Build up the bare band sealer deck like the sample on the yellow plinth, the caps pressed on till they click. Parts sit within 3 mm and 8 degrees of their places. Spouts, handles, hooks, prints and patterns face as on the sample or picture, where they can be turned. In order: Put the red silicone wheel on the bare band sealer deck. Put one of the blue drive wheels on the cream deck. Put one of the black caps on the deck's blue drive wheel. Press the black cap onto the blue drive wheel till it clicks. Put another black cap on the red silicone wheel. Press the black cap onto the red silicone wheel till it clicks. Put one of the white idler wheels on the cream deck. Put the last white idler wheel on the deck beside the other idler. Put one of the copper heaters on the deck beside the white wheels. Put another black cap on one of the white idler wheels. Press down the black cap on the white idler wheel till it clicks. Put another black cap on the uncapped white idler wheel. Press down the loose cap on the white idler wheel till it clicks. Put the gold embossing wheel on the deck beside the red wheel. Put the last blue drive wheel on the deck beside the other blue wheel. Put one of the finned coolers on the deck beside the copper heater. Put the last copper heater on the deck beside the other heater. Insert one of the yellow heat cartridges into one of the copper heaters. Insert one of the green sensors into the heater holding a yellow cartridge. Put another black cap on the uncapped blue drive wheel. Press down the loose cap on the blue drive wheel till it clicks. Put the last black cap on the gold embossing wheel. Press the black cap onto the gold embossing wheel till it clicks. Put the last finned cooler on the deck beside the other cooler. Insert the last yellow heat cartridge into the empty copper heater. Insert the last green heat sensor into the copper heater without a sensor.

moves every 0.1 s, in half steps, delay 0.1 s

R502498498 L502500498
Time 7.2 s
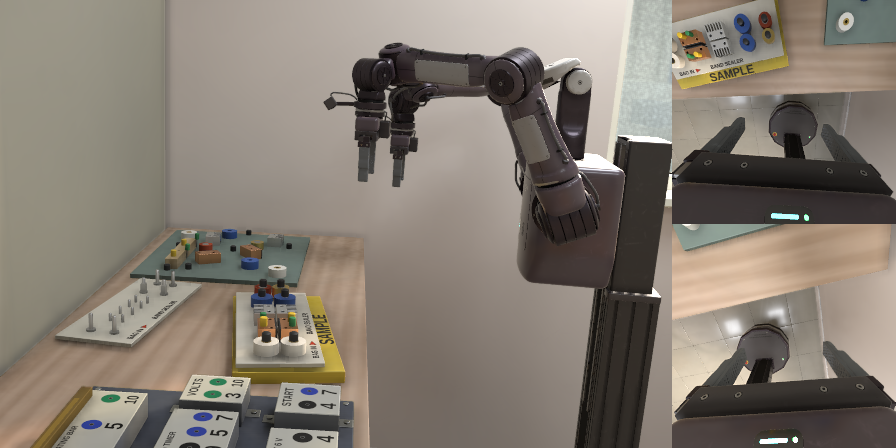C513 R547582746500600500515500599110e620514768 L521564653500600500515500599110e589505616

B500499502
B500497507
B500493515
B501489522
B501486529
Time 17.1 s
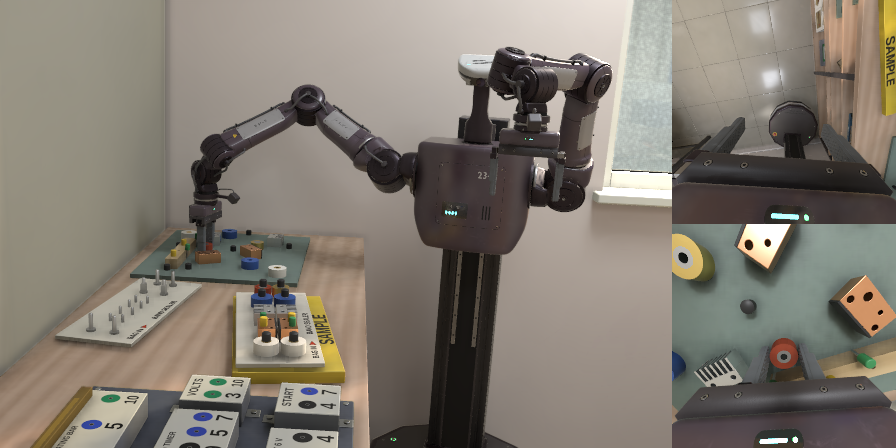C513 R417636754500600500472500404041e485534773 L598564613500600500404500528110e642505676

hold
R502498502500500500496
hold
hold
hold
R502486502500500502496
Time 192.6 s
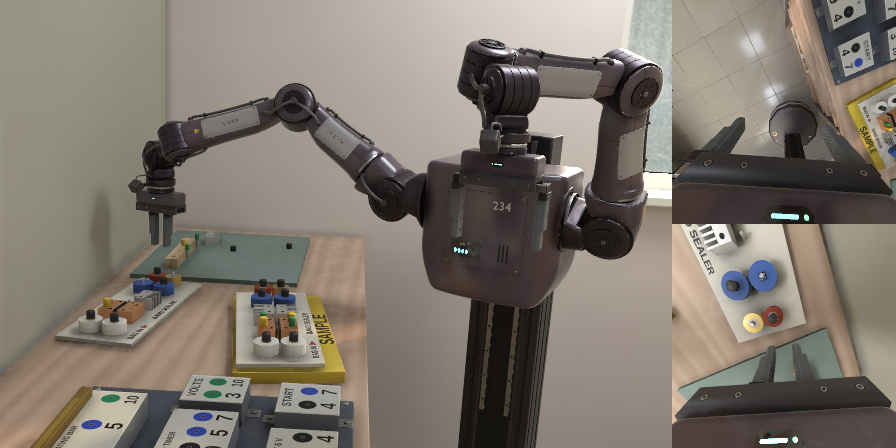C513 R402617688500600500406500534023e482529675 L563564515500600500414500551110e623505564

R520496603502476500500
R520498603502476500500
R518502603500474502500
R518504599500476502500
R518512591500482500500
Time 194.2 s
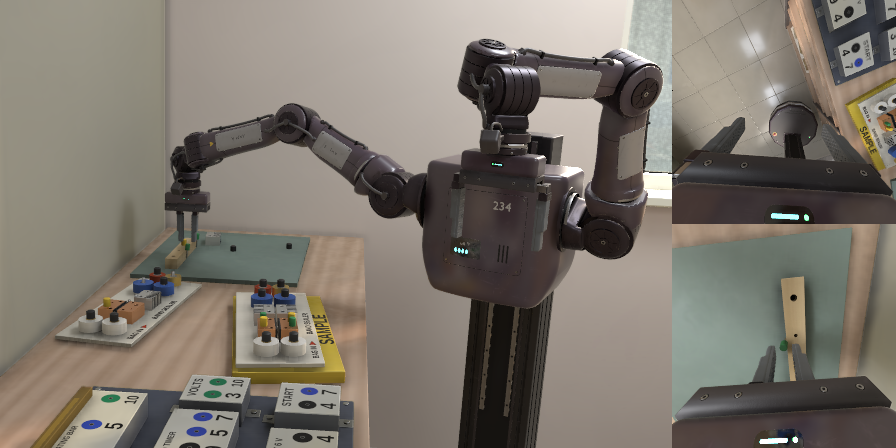C513 R409625731500600500400500503023e482541689 L563564515500600500414500551110e623505564

R504516500
R502502500
hold
R502498500500500500496
hold
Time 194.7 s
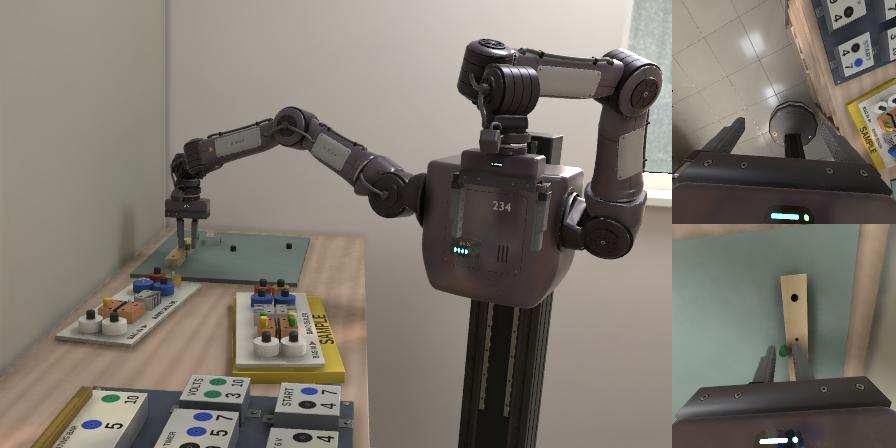C513 R409629731500600500400500503023e482542690 L563564515500600500414500551110e623505564

hold
hold
R504498500498500500496
R504498500498500500496
R504498502500500500496
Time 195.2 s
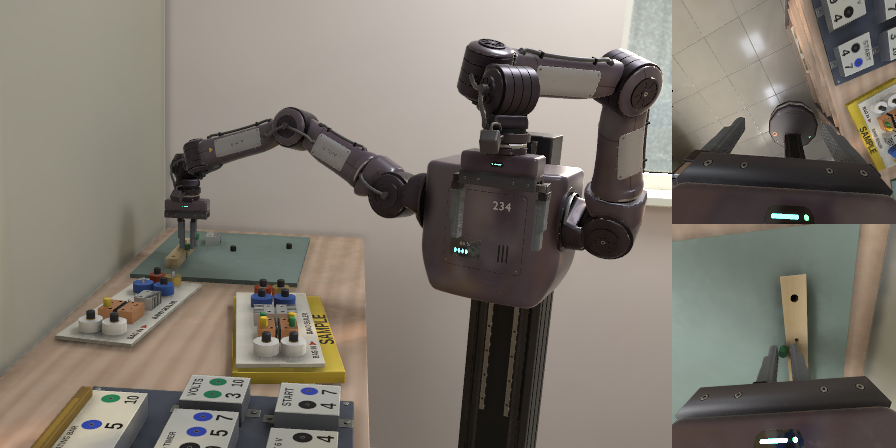C513 R409629731500600500400500503017e481543690 L563564515500600500414500551110e623505564

R504498502500500502496
R504498500500500502497
hold
R502496502500500500497
hold
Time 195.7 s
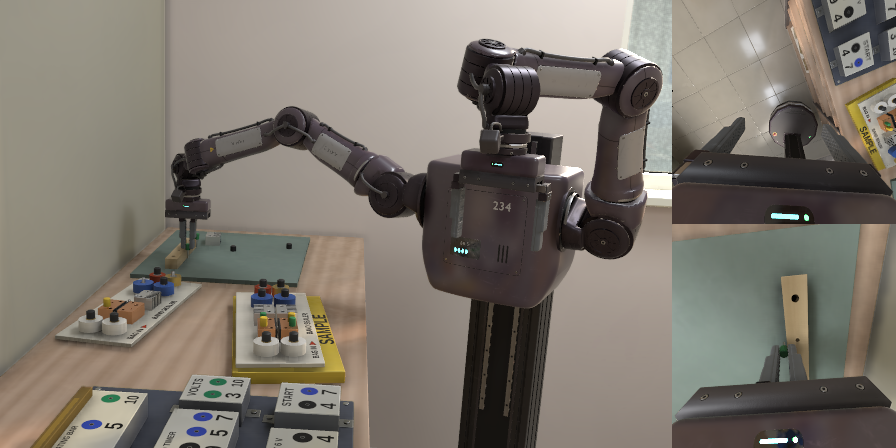C513 R409629731500600500400500503011e482542691 L563564515500600500414500551110e623505564

hold
hold
R504486500
R504472500
R504456500
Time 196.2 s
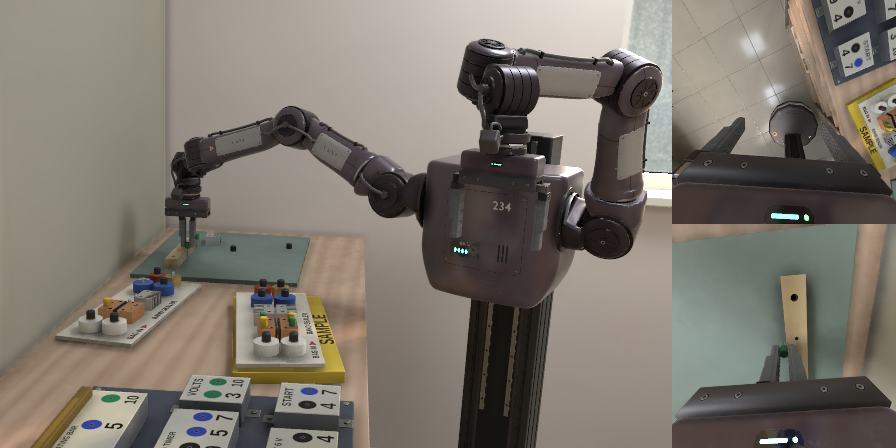C513 R409627731500600500400500503011e482542690 L563564515500600500414500551110e623505564

R502444496
R499438482
R498438462
R494454432
R489470411
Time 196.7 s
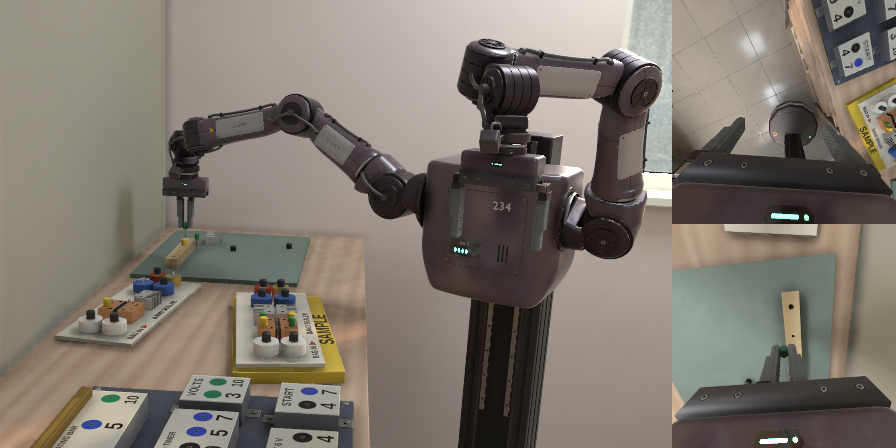C513 R408613725499600500400499504011e484535686 L563564515500600500414500551110e623505564

R486486401
R486494399
R486498399
R486496399
R488496399
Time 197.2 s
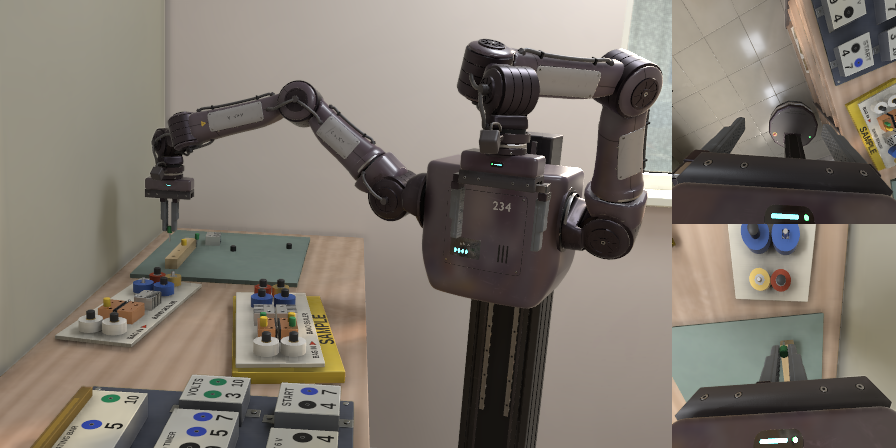C513 R403610697500600500400500503011e485527677 L563564515500600500414500551110e623505564

R488498399e489494457
R486498399500500500500
R486498399
R486496399
R486496399
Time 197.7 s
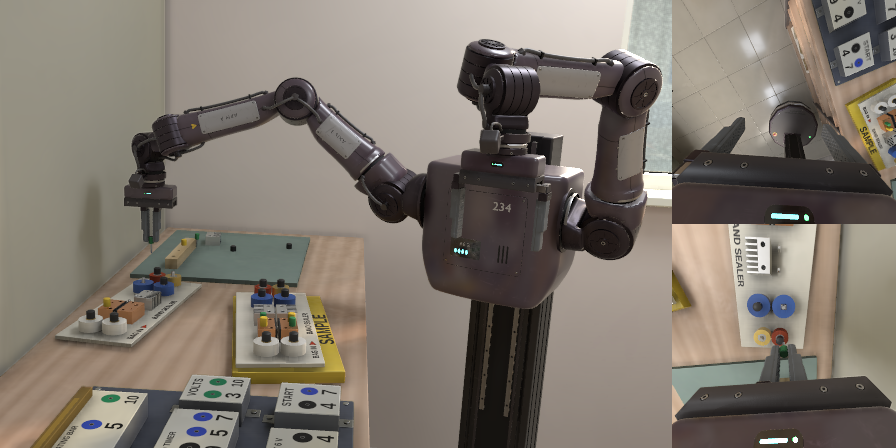C513 R399610668500600501400500503011e482525666 L563564515500600500414500551110e622505564

R488498401
R488498401
R486498399
R486500399
R488508401
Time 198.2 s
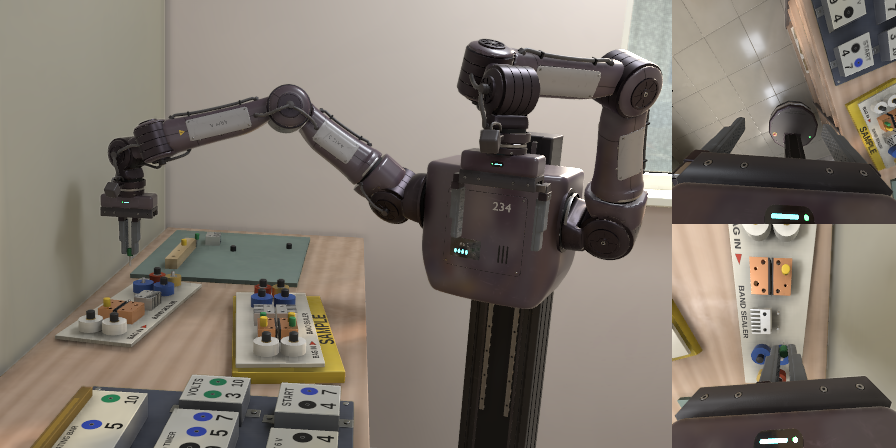C513 R394611640500600500400500503011e478529653 L563564515500600500414500551110e623505564

R488516409
R492530432
R495540458
R499538482
R502528496
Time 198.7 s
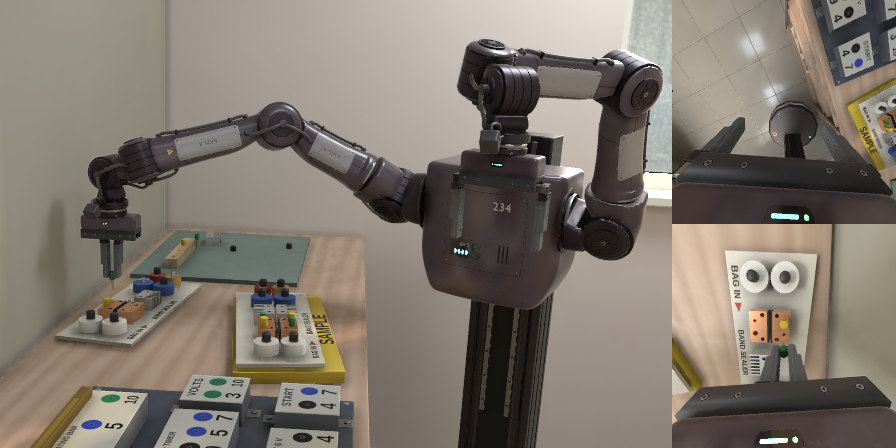C513 R391619621500600500400500503011e474537641 L563564515500600500414500551110e623505564

R504512502
hold
R504496500
hold
hold
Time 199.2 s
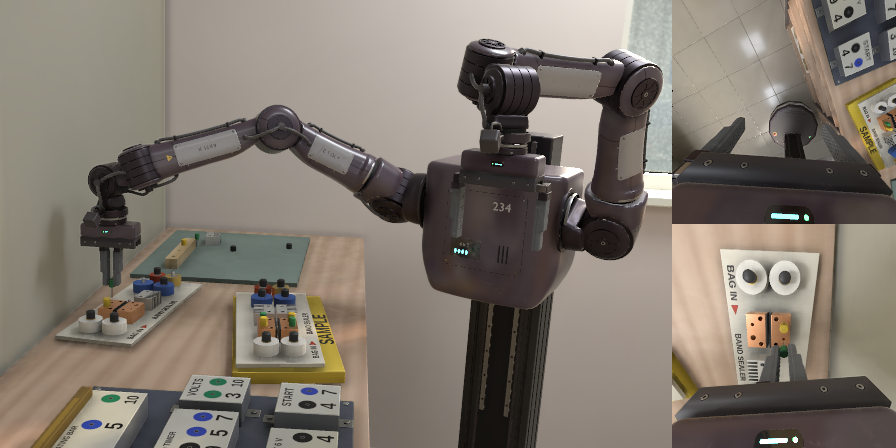C513 R391621621500600500400500503011e473539641 L563564515500600500414500551110e623505564

R504502502
R504506500
R504508500
R504506500
R504506500
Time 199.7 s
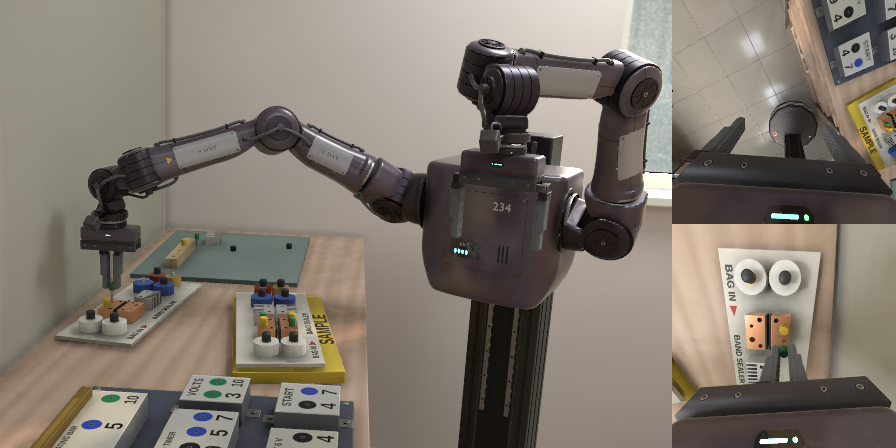C513 R391623621500600500400500503011e473539641 L563564515500600500414500551110e623505564

R504506500
R504504502
hold
hold
hold
R504506502
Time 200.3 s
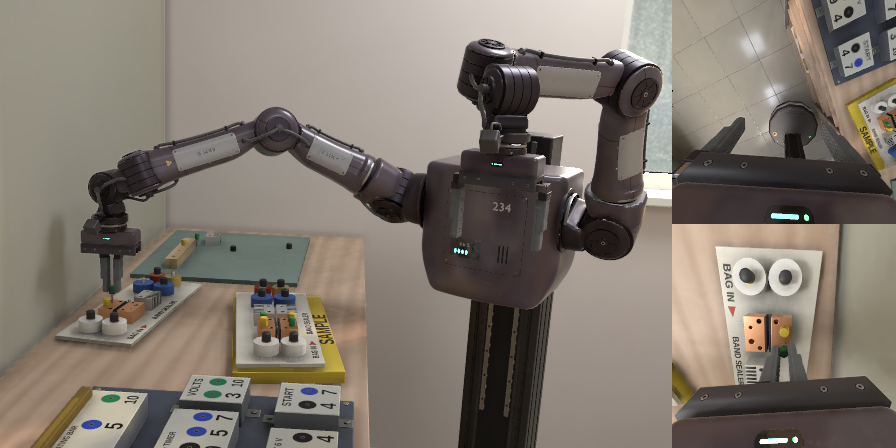C513 R391625620500600500400500503011e473540641 L563564515500600500414500551110e623505564

R504516502
R504520502
R504520500500500500510
R504510500
hold
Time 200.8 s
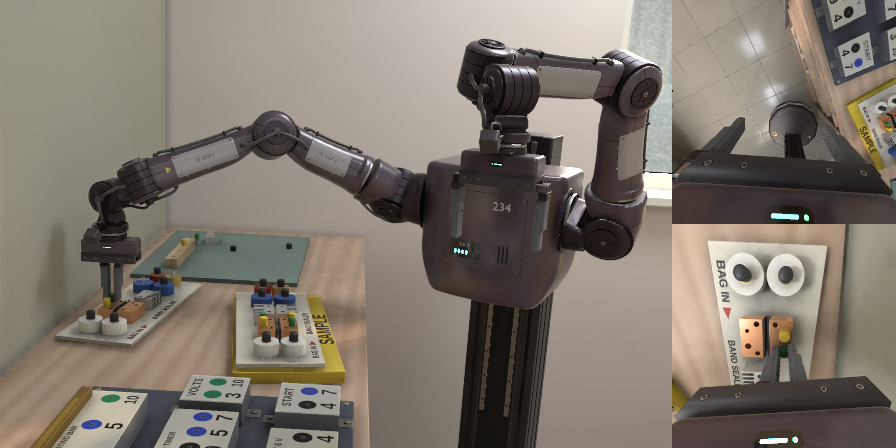C513 R391630620500600500400500503011e472542642 L563564515500600500414500551110e623505564

hold
hold
hold
R502486502
R504470506
R511452521
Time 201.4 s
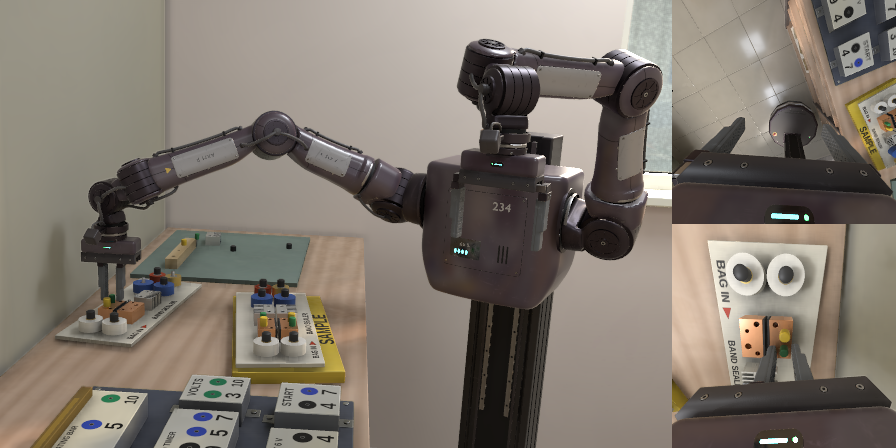C513 R391629621500600500400500503021e472542642 L563564515500600500414500551110e623505564

R518444541500500500511
R526454571
R532472592
R536488602
R536496602
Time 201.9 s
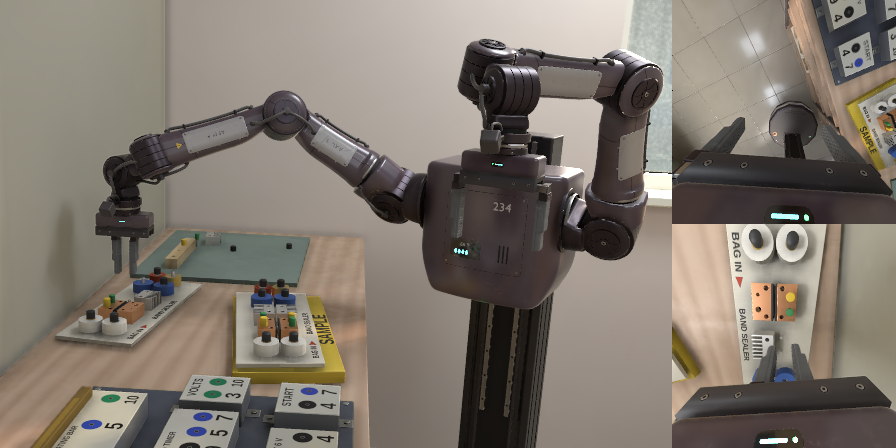C513 R396618635500600500400500503021e477531652 L564564515500600500414500551110e623505564

R536498600e523476555
R536498600e525478549
R536496600
R536496602
R536498602
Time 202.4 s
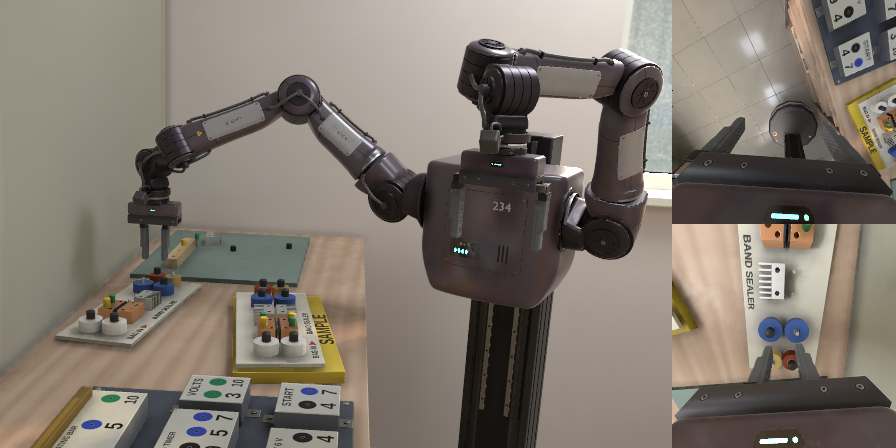C513 R405618663500600500400500503032e484524669 L563564515500600500414500551110e623505564

R534498602
R534498600
R534498600
R536498602
R536496602
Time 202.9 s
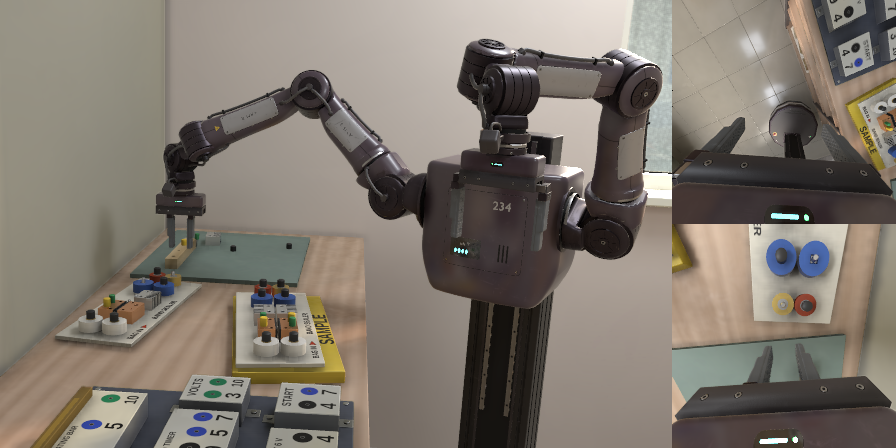C513 R414618691500600500400500503032e491522681 L563564515500600500414500551110e623505564

R534496600
R534498600
R536498602
R536498602
R534498602
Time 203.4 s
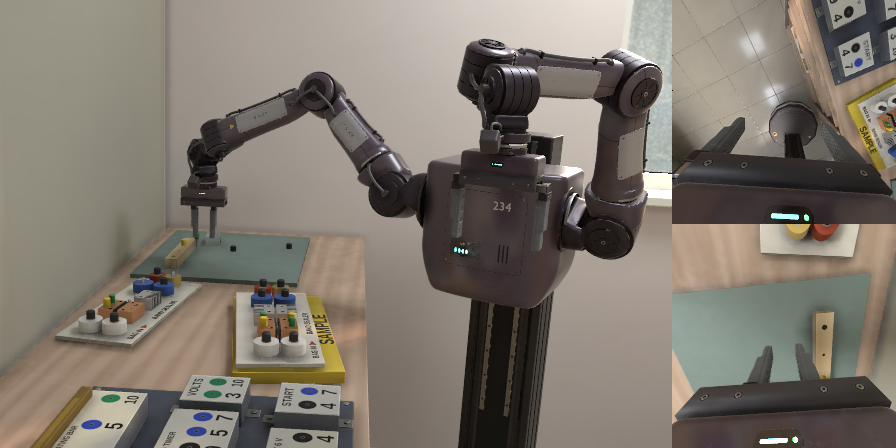C513 R423618719500600500400500504032e496523689 L563564515500600500414500551110e622505564

R534498600
R534502600
R534506598
R531516590
R527524577
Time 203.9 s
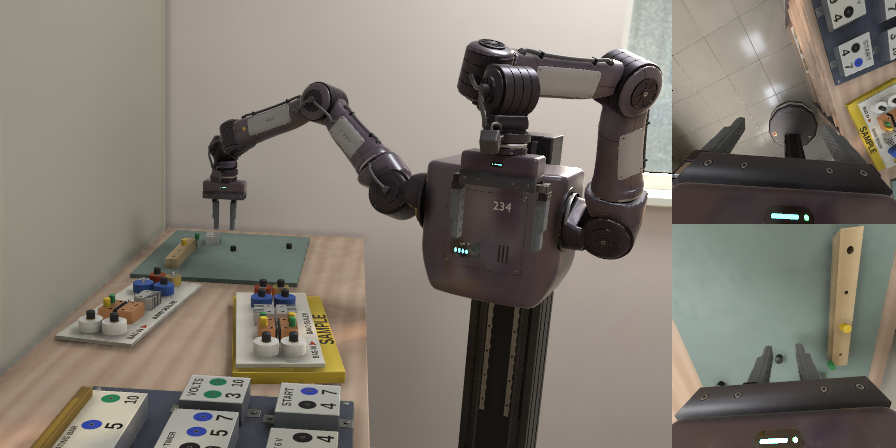C513 R432618747500600500400500504032e497529697 L563564515500600500414500551110e622505564

R519526547
R509522521
R504512506
hold
hold
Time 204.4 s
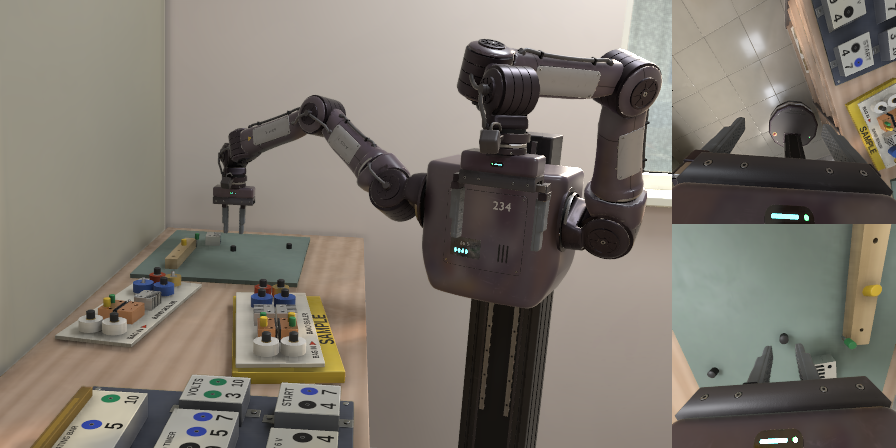C513 R436625758500600500400500503032e496536702 L563564515500600500414500551110e622505564

hold
R504510502
R504524500
R502538500
R502544500
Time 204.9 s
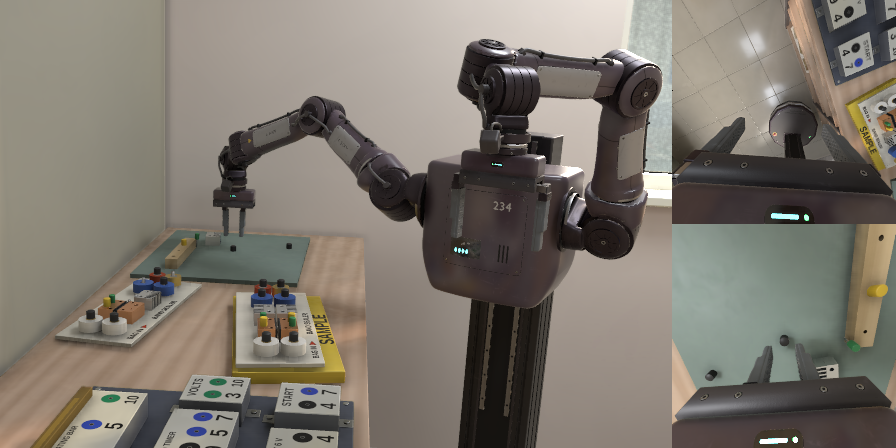C513 R436627758500600500400500504032e496537702 L564564515500600500414500551110e622505564

R502540500
R502528500
R504512500
R504502500
hold
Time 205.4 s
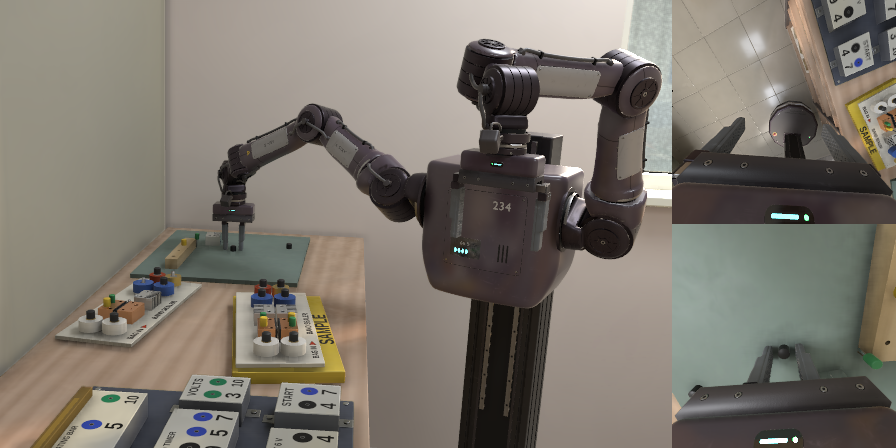C513 R436637758500600500400500504032e495541704 L563564515500600500414500551110e622505564

R502498500500500500496
hold
hold
hold
R502498500500500502496
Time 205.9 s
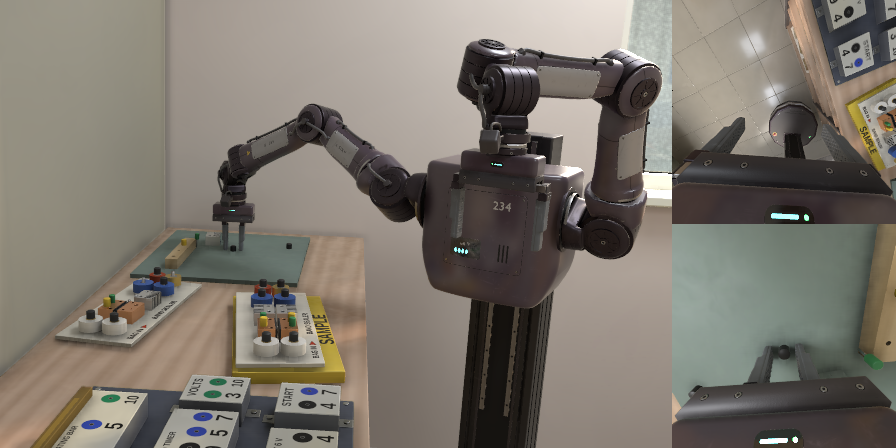C513 R436637758500600500400500504028e495541704 L563564515500600500414500551110e622505564

hold
R502498502500500500496
hold
R502498500500500500496
hold
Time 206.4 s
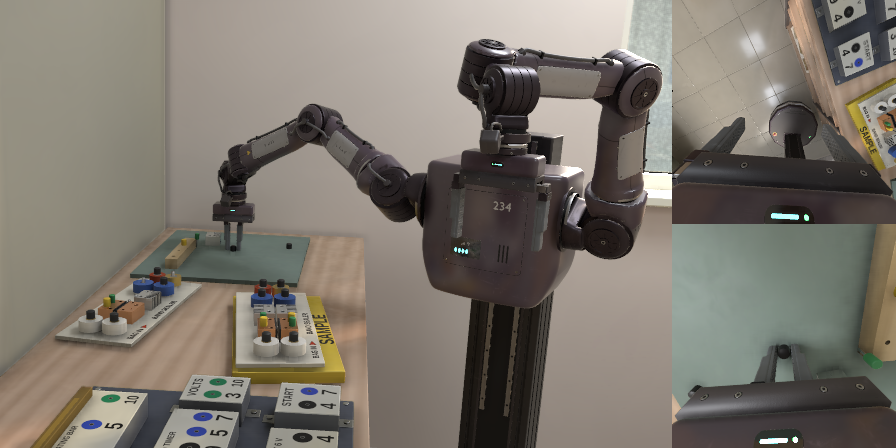C513 R436637758500600500400500504020e495541704 L563564515500600500414500551110e622505564

R504498500500500500496
hold
R502498500500500500496
hold
hold
